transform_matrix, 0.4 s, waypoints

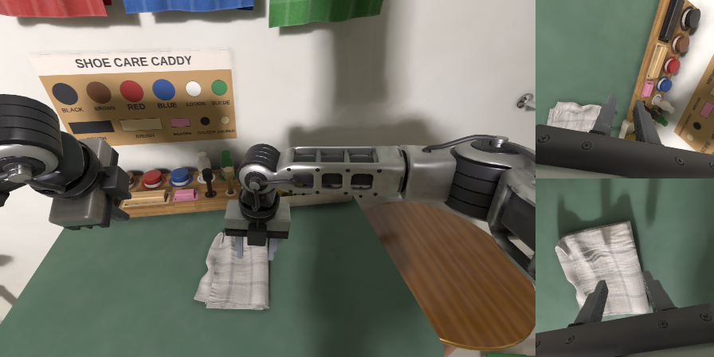R 453 -48 830, 3 6 -100, -18 -98 -7, 52. L 479 170 970, 50 -3 -87, 87 -4 50, 26. Base. Head -10 37. Camera 126 -15 1264, 79 -14 -60, -17 -98 0
right matrix: 0.983 -0.183 0.030 0.453 -0.184 -0.981 0.061 -0.048 0.018 -0.065 -0.998 0.830; gripper: 0.052
left matrix: 0.048 0.866 0.498 0.479 0.999 -0.041 -0.025 0.170 -0.001 0.499 -0.867 0.970; gripper: 0.026
base: 0.000 0.000 0.000
head: -0.174 0.646

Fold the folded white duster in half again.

right matrix: 0.983 -0.184 0.020 0.446 -0.185 -0.978 0.095 -0.050 0.002 -0.097 -0.995 0.792
